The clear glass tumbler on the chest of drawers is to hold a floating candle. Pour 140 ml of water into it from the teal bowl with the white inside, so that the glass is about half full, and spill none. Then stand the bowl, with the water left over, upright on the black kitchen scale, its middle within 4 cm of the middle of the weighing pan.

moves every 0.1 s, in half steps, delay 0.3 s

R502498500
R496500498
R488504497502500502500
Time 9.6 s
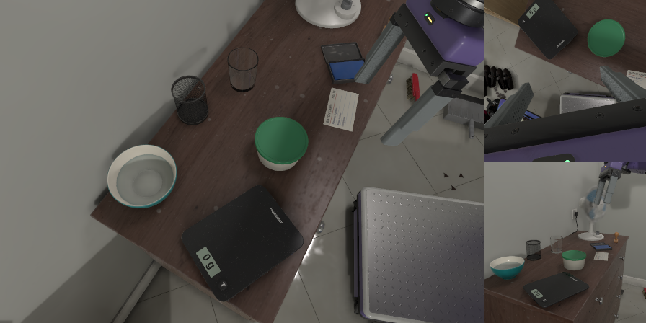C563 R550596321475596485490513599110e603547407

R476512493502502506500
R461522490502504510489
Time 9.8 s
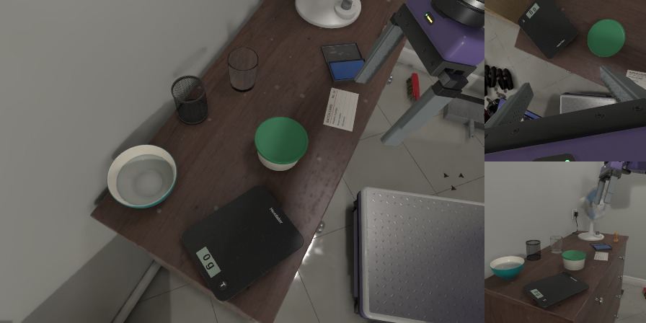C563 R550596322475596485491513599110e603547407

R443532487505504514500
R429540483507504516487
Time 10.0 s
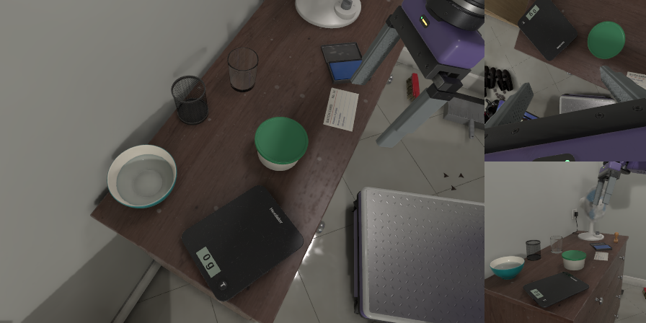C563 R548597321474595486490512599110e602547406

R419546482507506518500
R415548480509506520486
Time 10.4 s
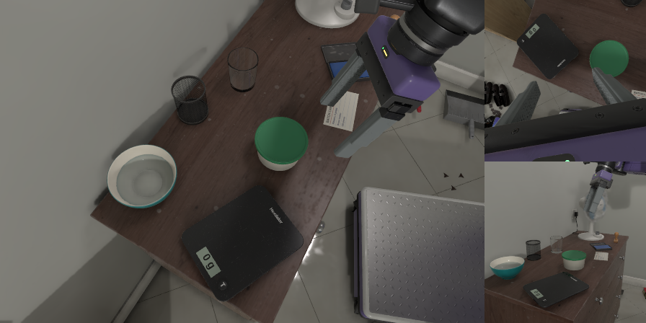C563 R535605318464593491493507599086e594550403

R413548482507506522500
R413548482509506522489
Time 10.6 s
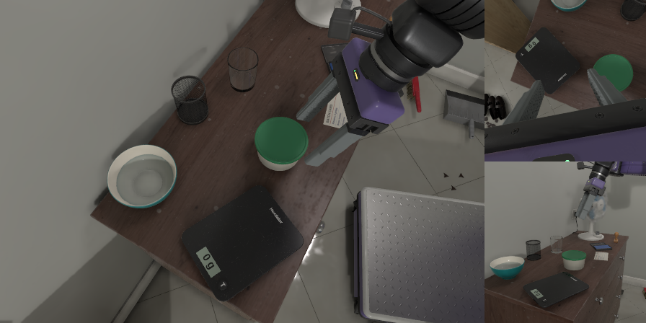C563 R525611316458590495495503600072e588553400

R413550480509506522500
R413550482507506522493
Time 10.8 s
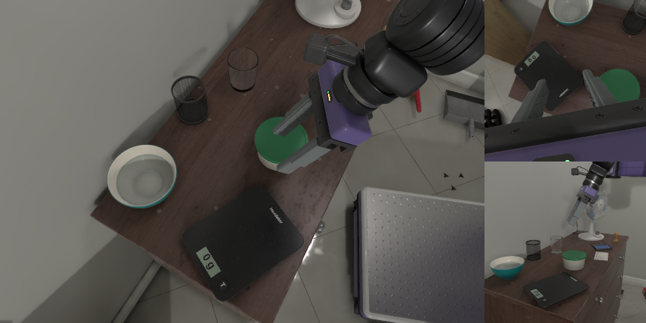C563 R516616314451587498497501600058e582556396

R415550484507506520500
R415550484509506520500
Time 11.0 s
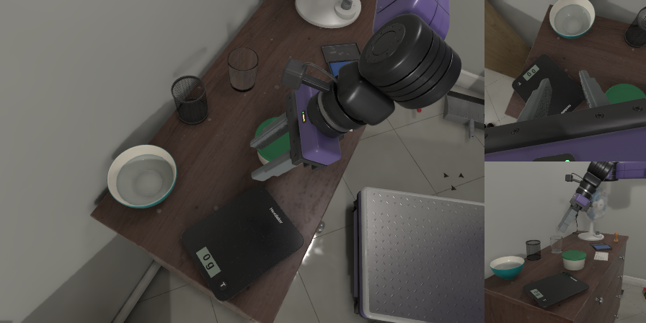C563 R506622312445583502499497600047e577560391

R415550484509506522500
R417552484507506522500
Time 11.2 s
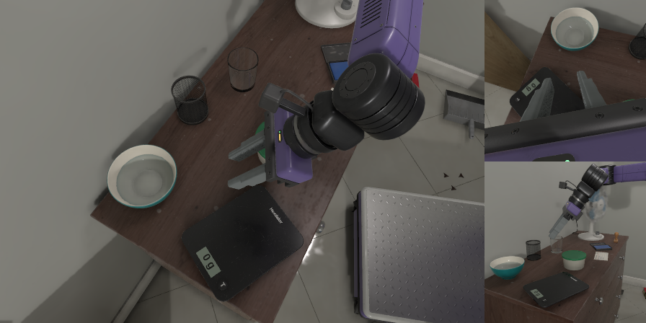C563 R496628311439579506502494600040e572565387

R419552486507504522500
R421550488507504520500e473542445
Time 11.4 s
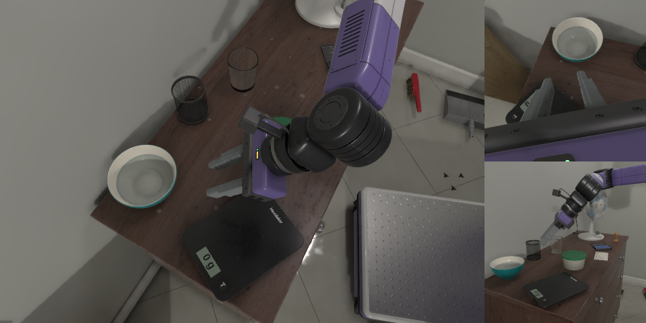C563 R487634309434574510504491599040e567570381

R432546493507506518500
R446540497507504516500
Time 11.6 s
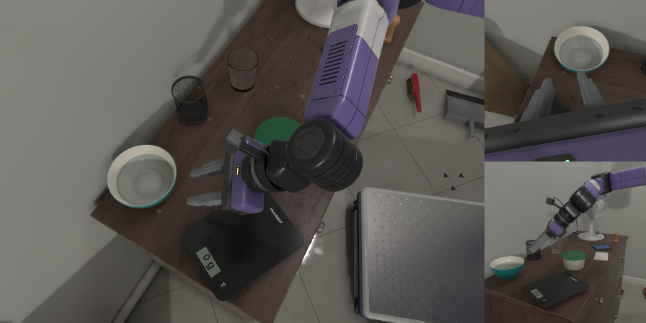C563 R478640307429569513507489599040e564575375

R464530498503502512500
R478518501502502506500
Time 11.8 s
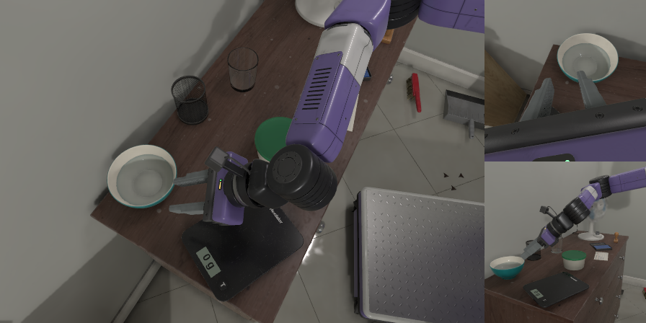C563 R469645306425564516510486599040e561580369

R490508500
R496500502500500502500
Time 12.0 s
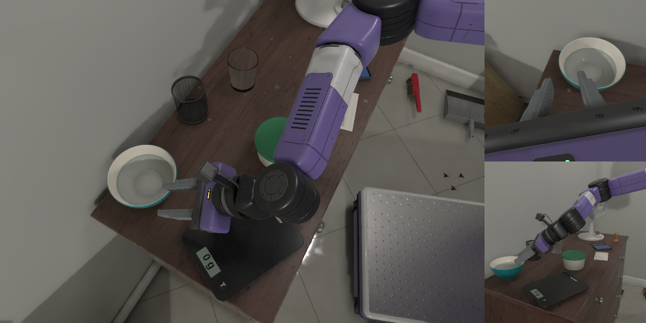C563 R464650306422559519512485598040e559584365

hold
hold
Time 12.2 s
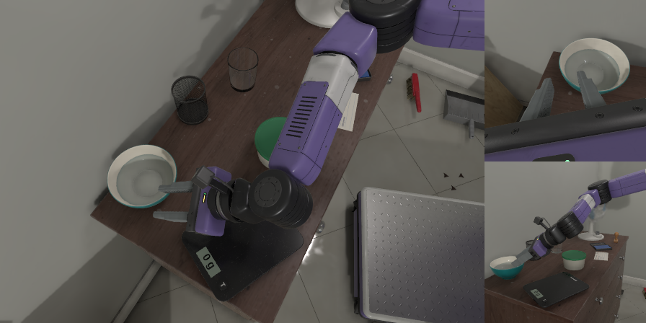C563 R462652306421558520513484598040e558586362

hold
hold
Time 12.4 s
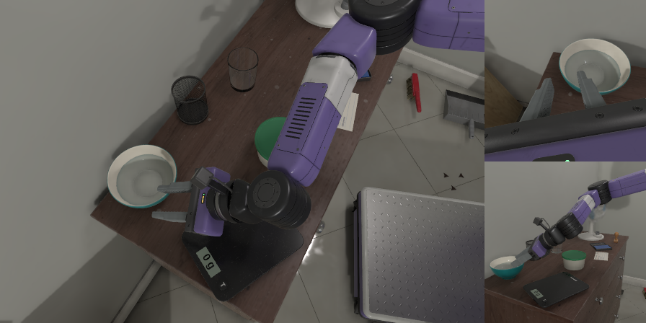C563 R462652306421558520513484598040e558586362

R502496500
R502494500
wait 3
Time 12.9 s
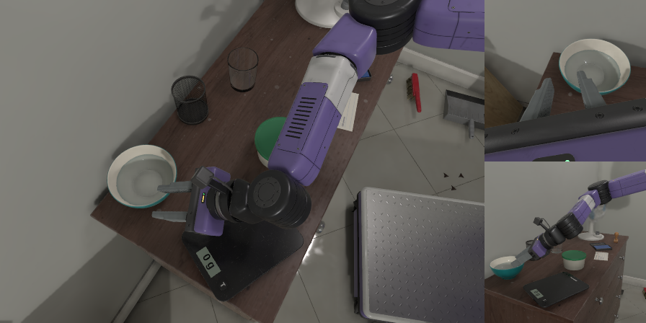C563 R462652306421558520513484598040e558587362

R496502500
R488508503
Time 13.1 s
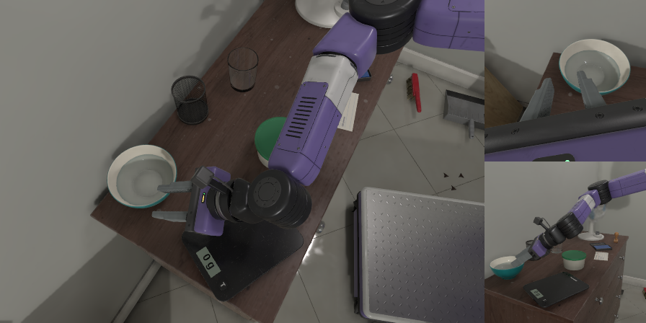C563 R462652306421558520513484598040e558586362

R474518503
R460526504
R450536504
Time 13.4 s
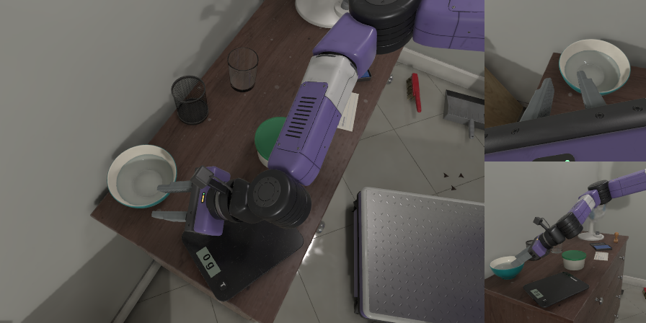C563 R461652306421558520513484598040e558587362

R444538507e486512459
R450536506e482500459
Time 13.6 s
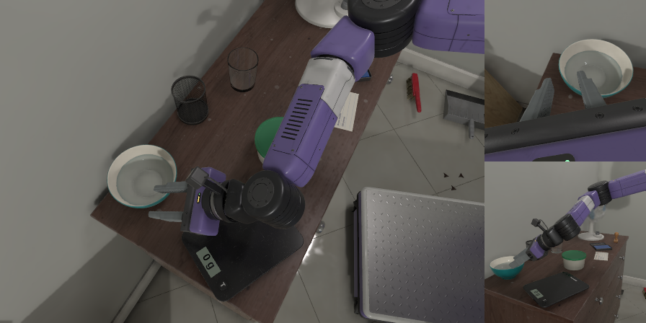C563 R459654307421558520513484598040e558588361

R458526508e482492463
R472516507e489496475
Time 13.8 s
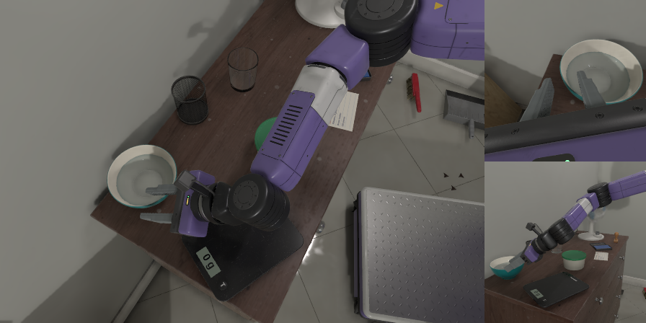C563 R453658307421558520513484598040e557590357

R482508505e495500484
hold
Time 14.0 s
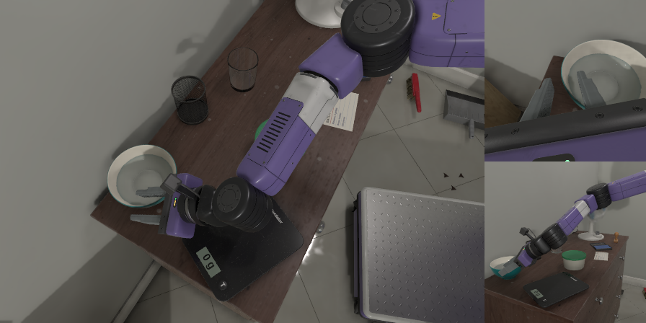C563 R447663308421558520513484598040e555590352

hold
hold
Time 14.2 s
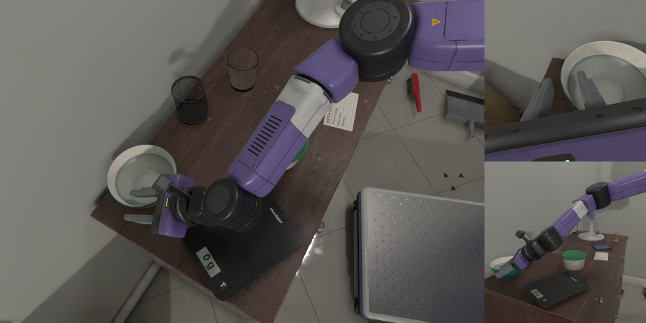C563 R444665309421558520513484598040e554589349

hold
R500498500500500500460
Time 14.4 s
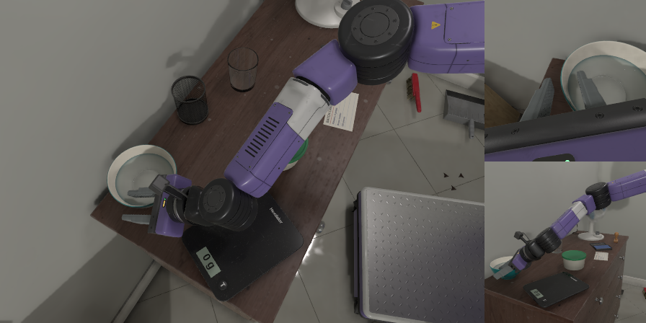C563 R443666309421558520513484598040e553590348

hold
R502496500
hold
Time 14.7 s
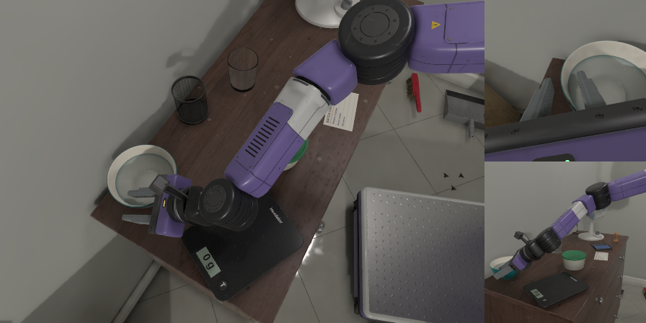C563 R443666309421558519513484598040e553590348

hold
hold
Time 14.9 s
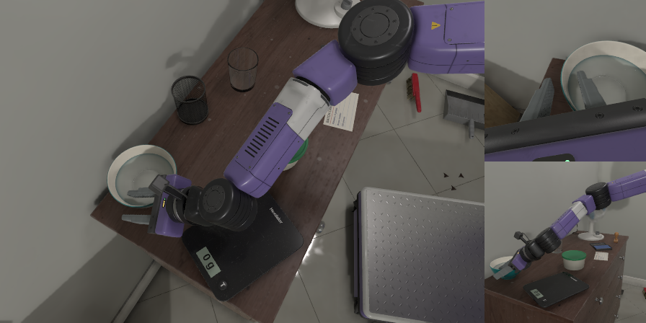C563 R442666309421558520513484598037e553590348

hold
R500490500
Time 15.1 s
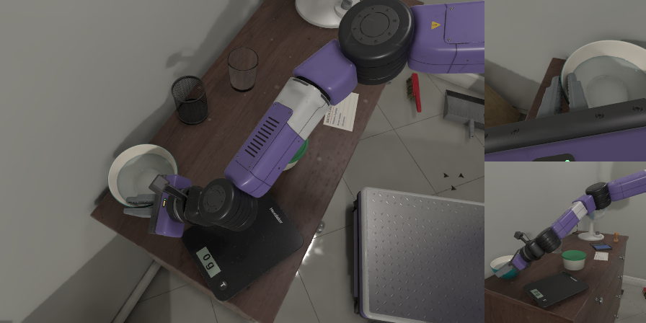C563 R443666309421558519513485598012e553590348

R500482500
R502468502
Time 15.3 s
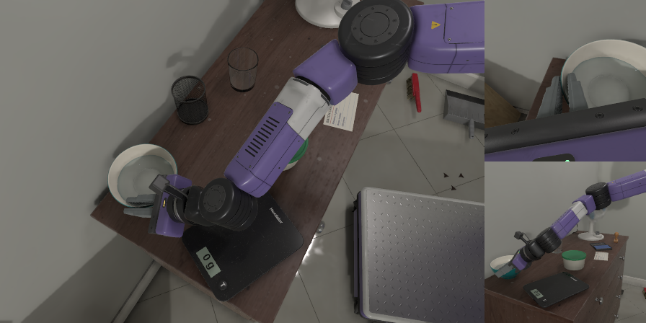C563 R443666309421558519513485598011e553590348

R502456504
R504444508
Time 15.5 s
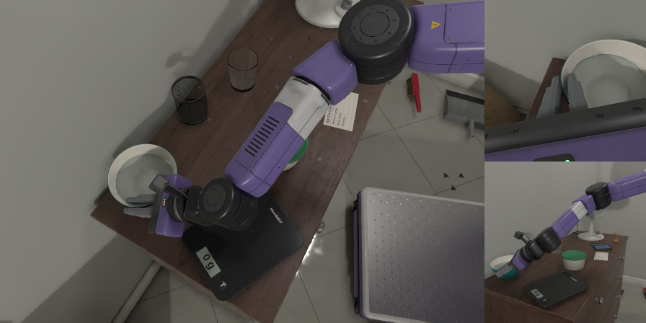C563 R443666309421558519513485598011e553590348

R512436507
R515430515e502458534
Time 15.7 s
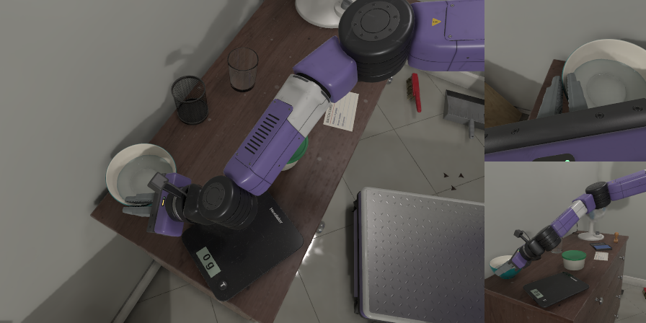C563 R443663309421558519513485598010e553588349

R517432521e504456536
R519444523e508464536
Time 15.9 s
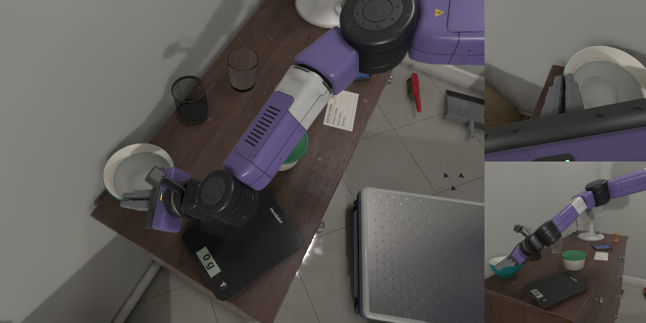C563 R443658310421558519513485598006e553585352

R517458519e507474528
R513472515e507484520
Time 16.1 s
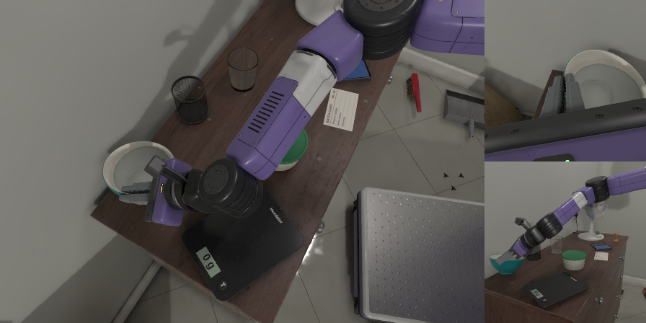C563 R445651311421558519513485598006e554581356

R508482510e505490512
R506488504e498494500
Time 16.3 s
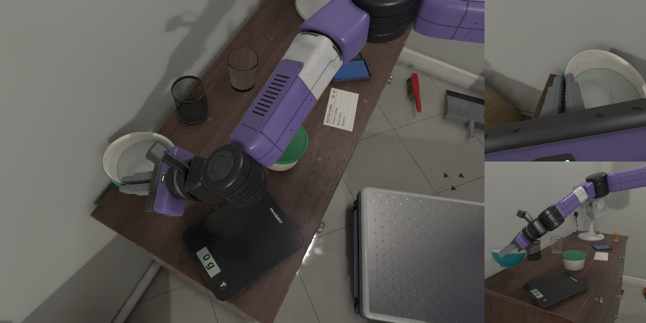C563 R447645313421558519513486598006e555577360

Re498496498
R502494502504500502500
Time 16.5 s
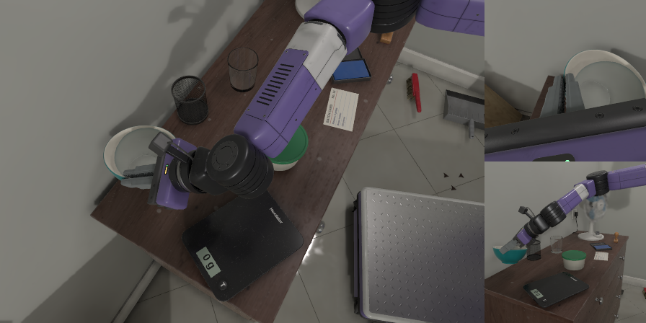C563 R448643315421558519513485598006e556575362

hold
R502494500
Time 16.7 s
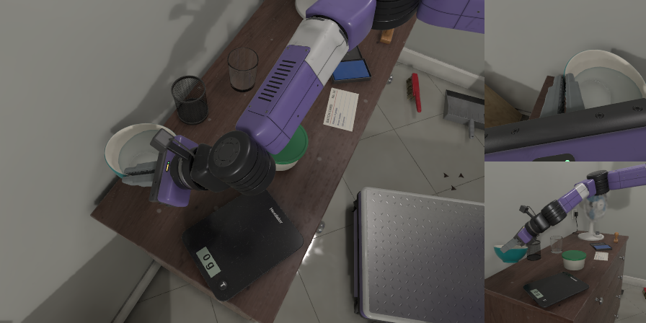C563 R448642316421558519513486598006e556575363

hold
hold
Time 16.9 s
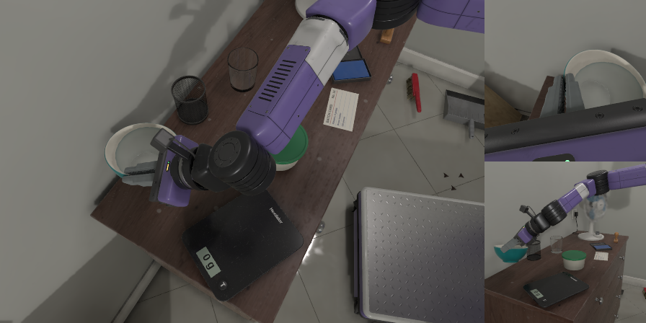C563 R448642316421558519513485598006e556575363

hold
R502492500
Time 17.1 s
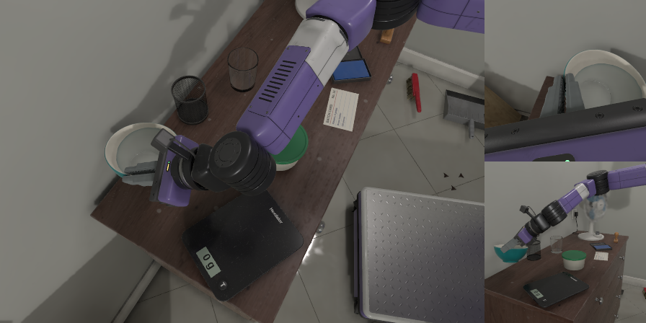C563 R448642316421558519513485598006e556575363

R502492500504500500500
hold
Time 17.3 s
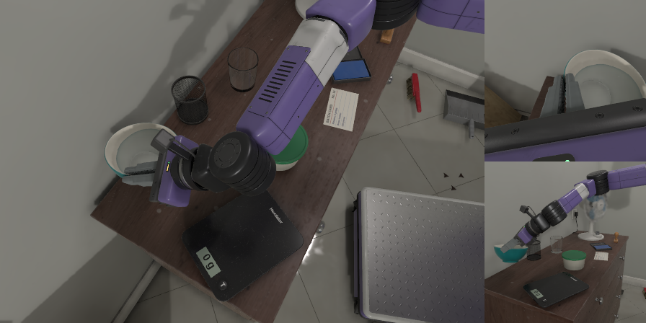C563 R448642316421558519513485598006e556575363

R502494500504500502500
hold
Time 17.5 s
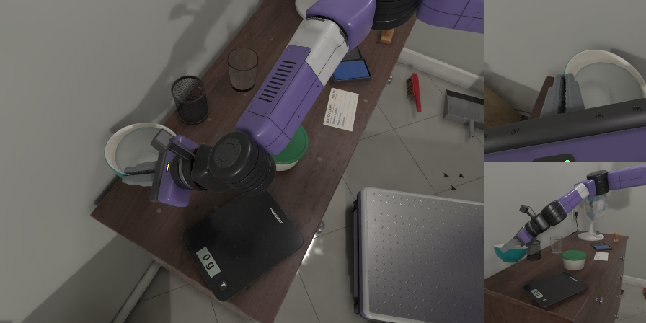C563 R448642316421558519513485598006e556575363

hold
hold
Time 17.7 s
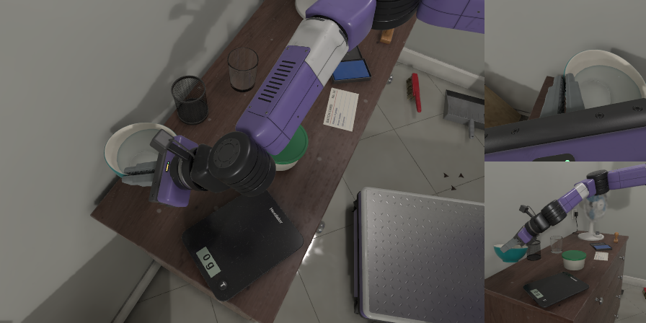C563 R448642316421558519513485598006e556574363

hold
hold
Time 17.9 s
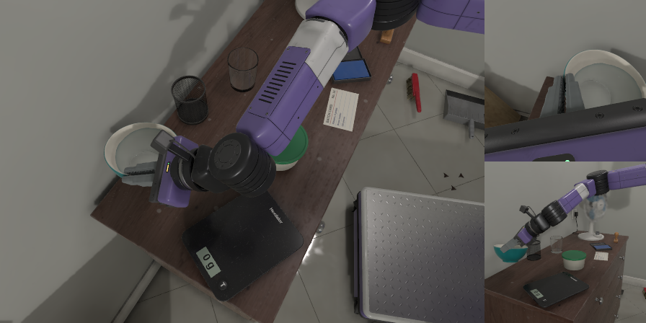C563 R448642316420557520513484598006e556575363

hold
hold
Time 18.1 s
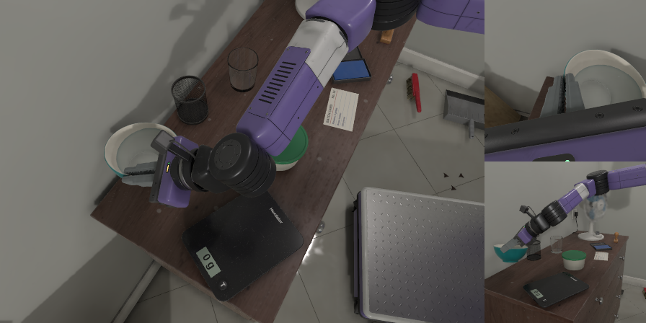C563 R448642316420557520513484598006e556575363

hold
hold
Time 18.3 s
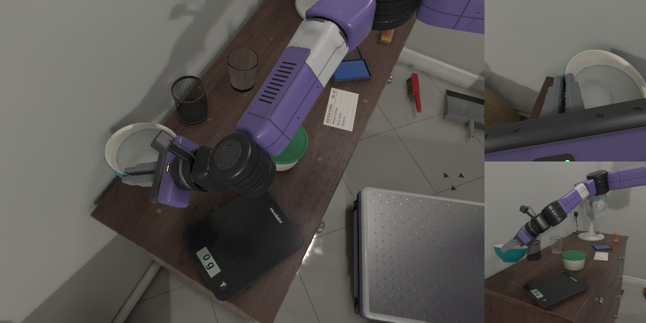C563 R448642316420557520513484598006e556575363

hold
hold
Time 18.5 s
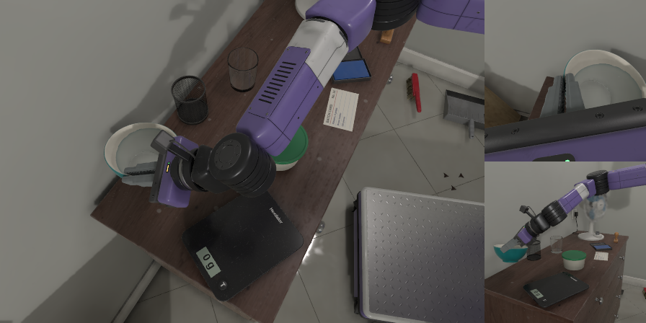C563 R448642316420557520513484598006e556575363

hold
hold
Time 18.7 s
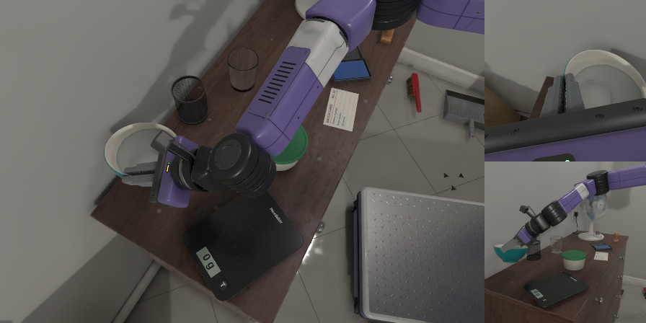C563 R448642316420557520513484598006e556575363

hold
hold
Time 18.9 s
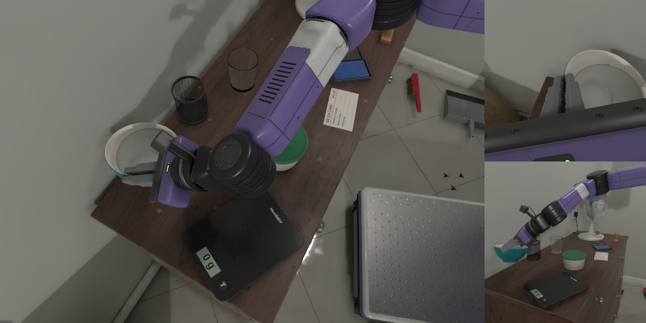C563 R448642316420557520513484598006e556575363

hold
hold
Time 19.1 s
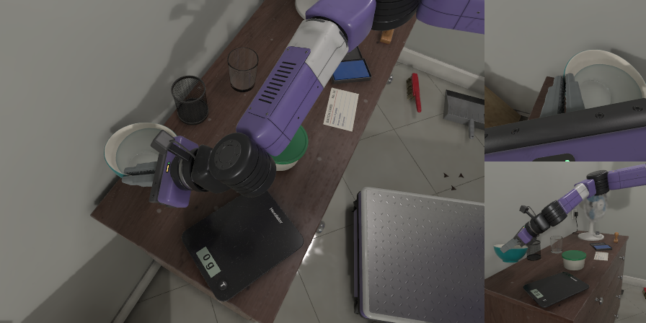C563 R448642316420557520513484598006e556575363

R502498500
R504506500
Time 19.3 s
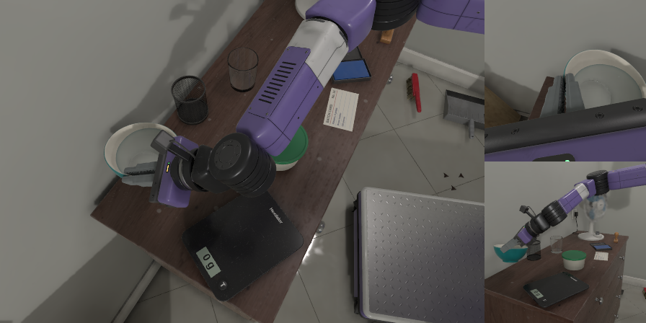C563 R448642316420557520513484598006e556575363

R504518498
R504528496
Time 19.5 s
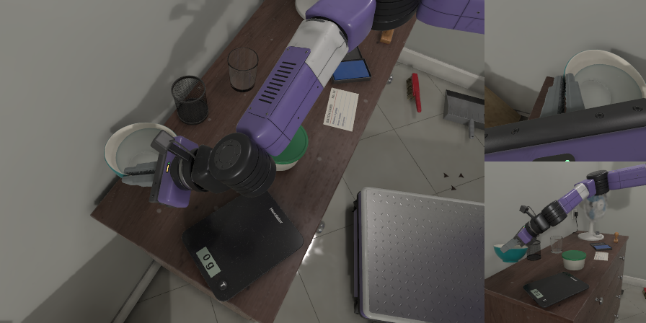C563 R448642316420557520513484598006e556575363

R506538494506500498500
R504542492510500498500
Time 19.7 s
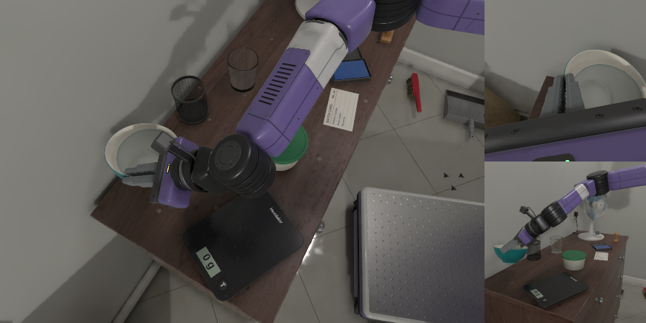C563 R448643316420557520513484598006e556575363

R502538490514500495500e488514465
R501528488516500495500e484506459
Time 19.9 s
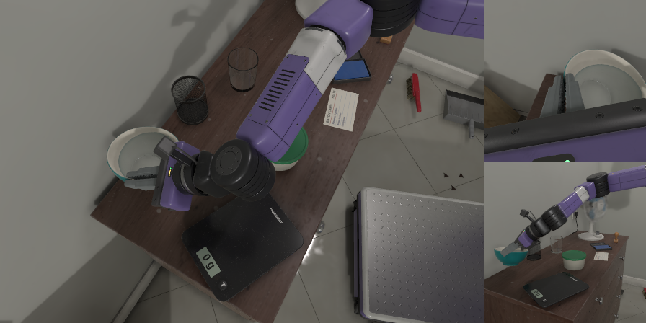C563 R448647315420557520513484598006e556578362

R502518490516500495500e484502461
R502514492514500495500
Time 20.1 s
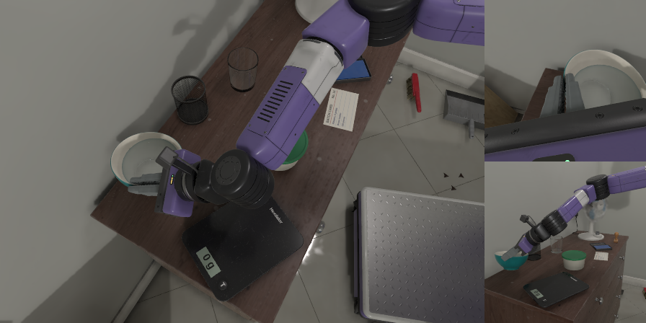C563 R448652314421558521513482598006e555581359

R500510494512500495500
R500508494512500495500
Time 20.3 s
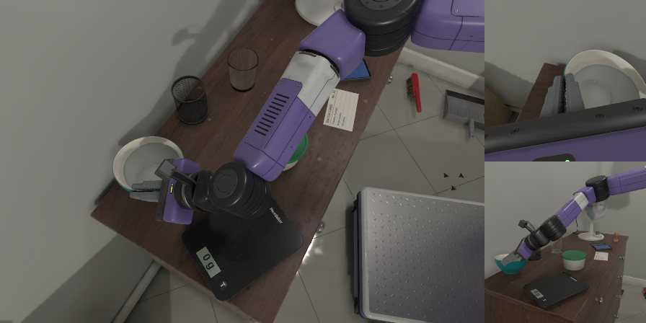C563 R448656313422558524512477596006e554582355

R500504494512500497500
R502502496510500500500
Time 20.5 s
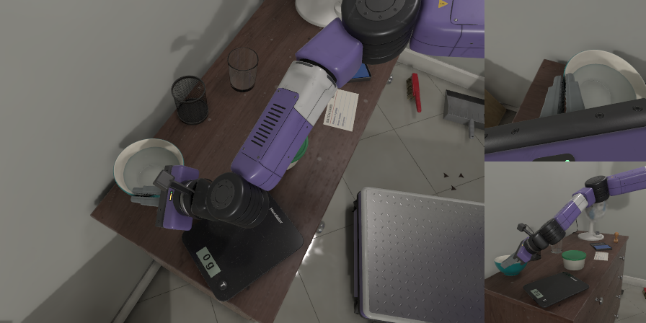C563 R448658312423559526512472595006e552582352

R502500498508500498500
R500500500508500498500
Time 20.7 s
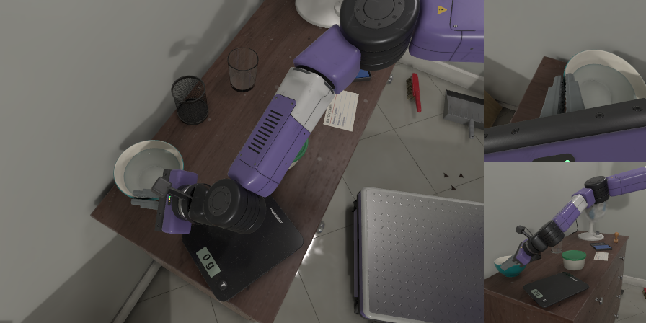C563 R448660311425559528511469594006e552583349

R500498498
R502500498502500500534
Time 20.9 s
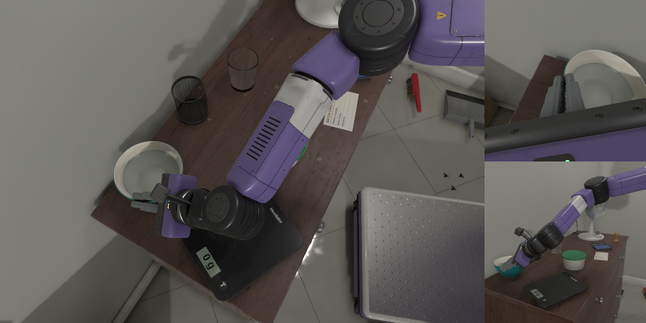C563 R448661311425559530511466594006e551583347

R502498500
hold
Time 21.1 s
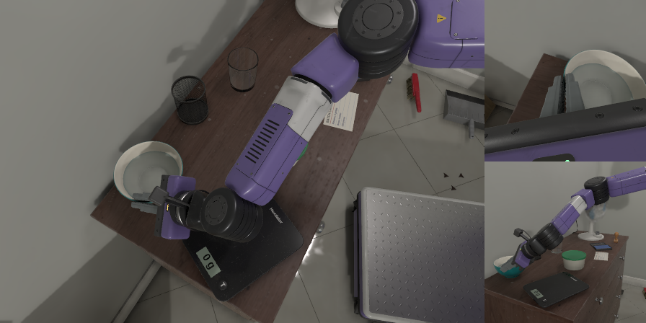C563 R447662311426559531510464593006e551584345

hold
hold
